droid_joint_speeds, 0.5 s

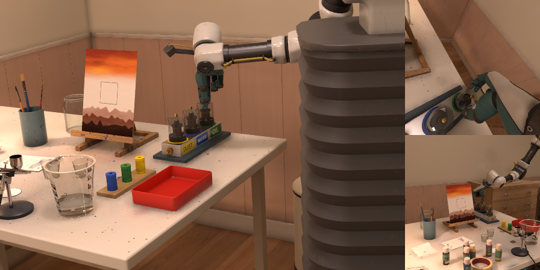R joints 5 27 80 -10 -80 85, 389 -524 840, 1 1 -100, 10 -100 -1, 48, tips 15 15 124, 24 78 125, 6 79 125, -10 40 66, -22 39 60. Torso joints 446. Base. Camera 205 1306 1338, 10 -95 -31, -99 -9 -6

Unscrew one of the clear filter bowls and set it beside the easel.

[0.64, -0.14, -0.81, -0.05, -0.61, 1.11, 0.50, 0.000, 0.000, 0.000, 0.000, 0.000, 0.000, 0.000, 0.000, 0.000, 0.000, 0.000, 0.000, 0.000, 0.000, 0.000, 0.000, 0.000, 0.000, 0.000]
